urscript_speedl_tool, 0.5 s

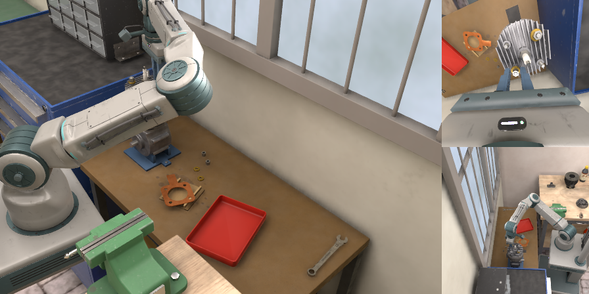R -164 664 1171, -1 100 0, -50 0 87, 21. Base. Camera 943, 1 61 79, 100 -2 0

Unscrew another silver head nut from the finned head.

speedl(in_tool([-0.002, 0.000, -0.001, -0.01, 0.00, 0.53]), a=5)
rq_move(205)
set_base([0.000, 0.000, 0.000])
